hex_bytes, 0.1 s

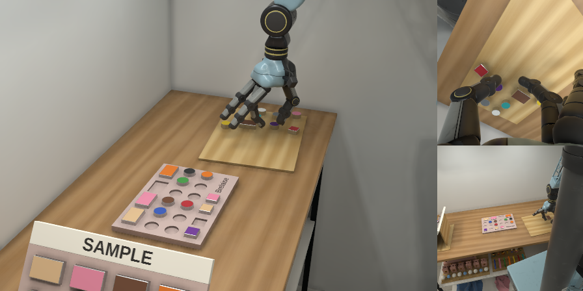R 161 636 1410, 0 100 0, -93 0 -36, 34, tips 0 -30 176, 30 124 157, 0 28 178, -30 125 157. Camera 694, 1 46 89, 100 -3 0

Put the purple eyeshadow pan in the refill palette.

7A47A580D7F78107CDC64800800800800800800800800800800800800
